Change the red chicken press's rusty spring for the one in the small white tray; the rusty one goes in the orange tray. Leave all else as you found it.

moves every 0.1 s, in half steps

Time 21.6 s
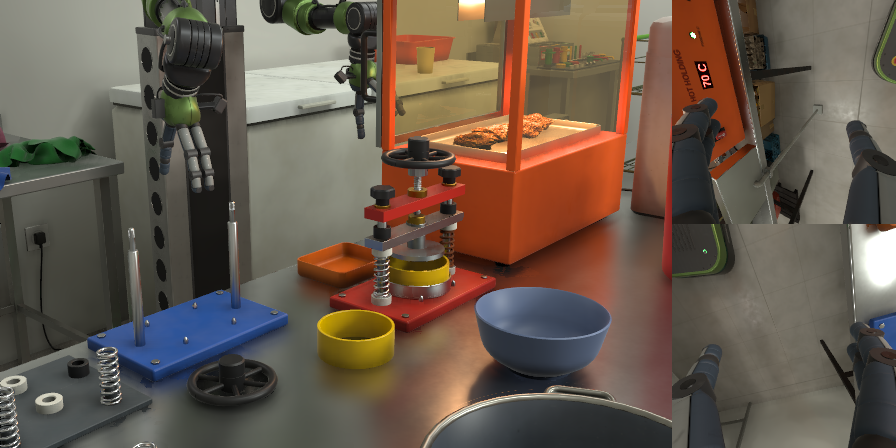C517 R435583593500600500559500419126t500425646i512574647m488574647e416498655 L525583721528588461448548571126t500575645i512426647m488426647e468519800

R500498502t500501500i500499500m500499500 L500498502t500499500i500501500m500501500
R513498494488510501500t500509500i500491500m500491500 L486488500494502499500t500491500i500509500m500509500
R533496478470526500500t500512500i500488500m500488500 L468470496486508498500t500488500i500512500m500512500
R556488467450548500500t500511499i500489499m500489499 L439446490470518496500t500489500i500511500m500511500
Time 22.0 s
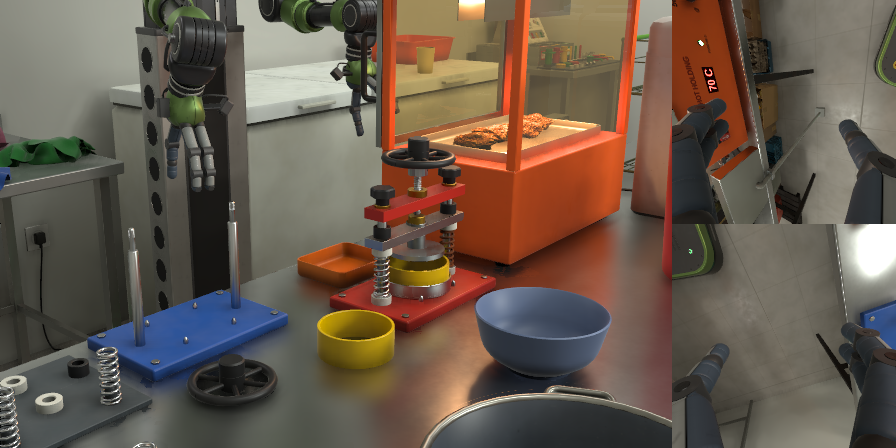C517 R437583592500600494554495416115t500433646i512565647m488565647e416500657 L523581721528587458449550570116t500567646i512434647m488434647e466519802

R575476463438570496500t500510499i500490499m500490499 L415422486450528496500t500489500i500511500m500511500
R586460474434586492500t500511500i500489500m500489500 L395406485436536496500t500489500i500511500m500511500
R587448495439596485500t500512500i500488500m500488500 L389398482430540497500t500489500i500511500m500511500
R584442522451602476500t500512500i500488500m500488500 L401406484437534500500t500489500i500511500m500511500
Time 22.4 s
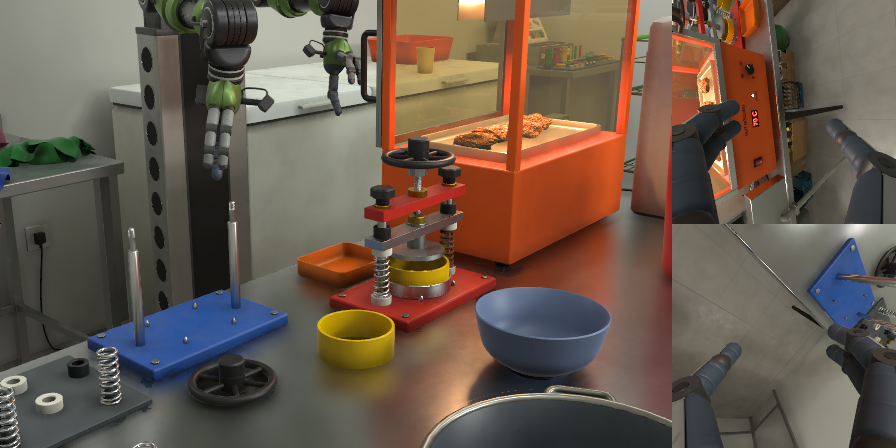C517 R451578586491591460512461409088t500447646i512552647m488552647e418507668 L507566717519568429463572559089t500554646i512448647m488448647e458510820

R581438548462606467500t500512500i500488500m500488500 L419424484454526500500t500489500i500511500m500511500
R577438576477606461500t500512500i500488500m500488500 L447450487472516501500t500489500i500511500m500511500
R574440602489604456500t500512500i500488500m500488500 L473474493486508500500t500489500i500511500m500511500
R568442619503598456500t500508500i500493500m500493500 Lt500489500i500512500m500512500
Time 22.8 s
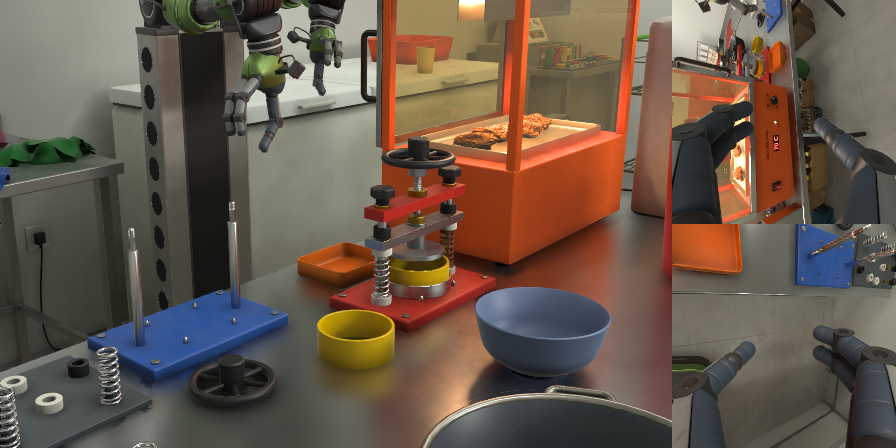C517 R466566599480587454442452434056t500463645i512536647m488536647e417514681 L496555714510551414469583546059t500539646i512462647m488462647e457504830

R562444633514590455500t500511498i500492499m500492499 Li500507500m500507500
R556446636523578459500t500503500i500496500m500497500 Lt500489498i500509499m500509499
R551448639529570459500t500509498i500492499m500492499 Lt500496500i500504500m500504500
R548448639535562464500t500521494i500483496m500483496 Lt500490498i500508499m500508499
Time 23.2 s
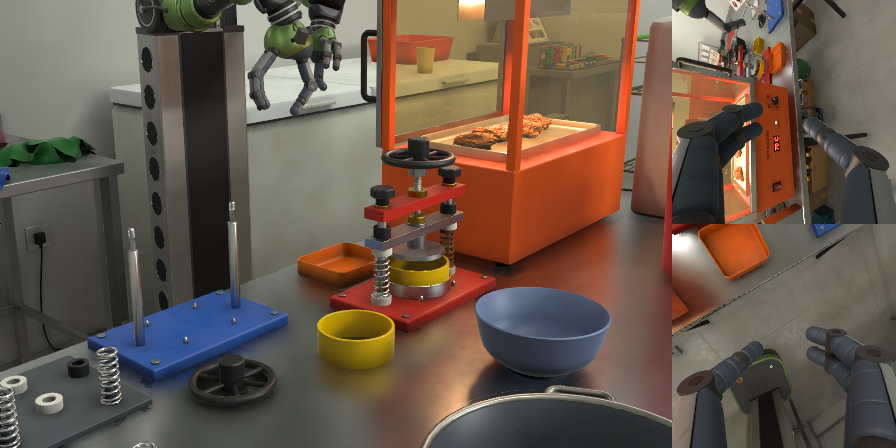C517 R475558620485595472411474462043t500470645i512530646m488531646e413518693 L496555714510550414469584545042t500529645i512471647m488471647e456504831

R542446636538554466500t500505500i500496500m500496500 Lt500479494i500517496m500517496
R536452621536544472500t500492502i500505501m500505501 Lt500501500i500501500m500501500
R526460598531532480500 Lt500508502i500495501m500495501
R514474564522520487500m500505501
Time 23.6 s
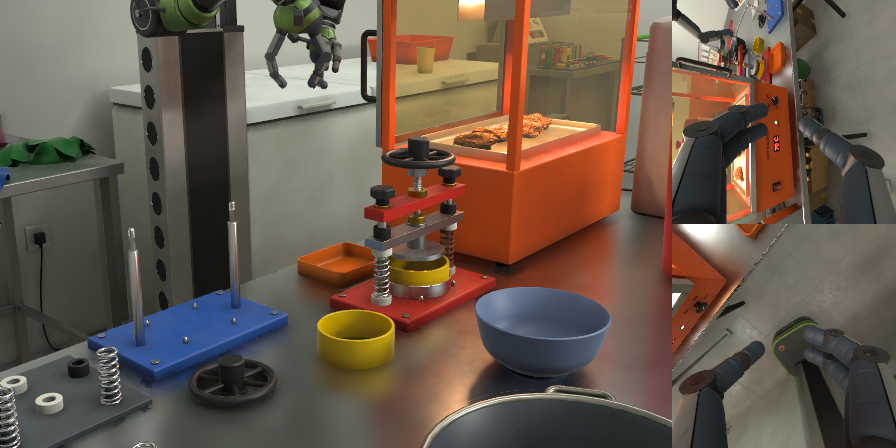C517 R483549643498600496401498488041t500470645i512529646m488529646e408521700 L496555714510550414469584545035t500526645i512475646m488475646e456504830

R506484533
hold
R500498502
hold
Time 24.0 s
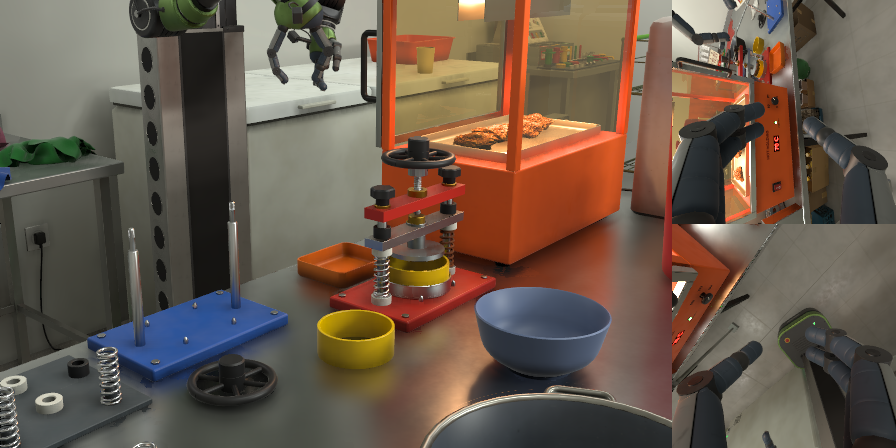C517 R483547646500600500400500490044t500469645i512530646m488530646e407521701 L496555714510550414469584545040t500529645i512472646m488472646e456504830

hold
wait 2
R496498501500502500500 L496498501
hold
hold
